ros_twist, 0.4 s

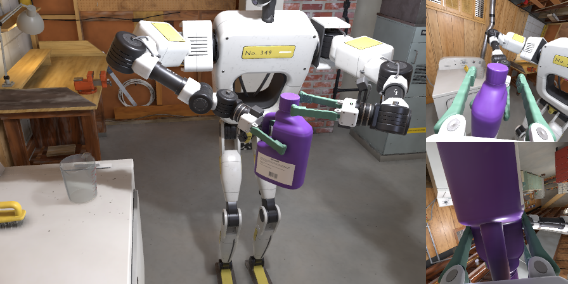R 587 -60 302, 68 68 -26, -71 71 1, 98. L 593 -45 427, -53 -85 0, -85 53 0, 100. Camera 1567 -474 837, -87 16 -46, 17 99 2

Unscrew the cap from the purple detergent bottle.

right_twist: {linear: {x: 0.000, y: 0.000, z: 0.000}, angular: {x: 0.00, y: 0.00, z: 0.00}}
right_gripper: {position: 0.088}
left_twist: {linear: {x: -0.011, y: -0.020, z: 0.000}, angular: {x: 0.00, y: 0.00, z: 0.00}}
left_gripper: {position: 0.100}
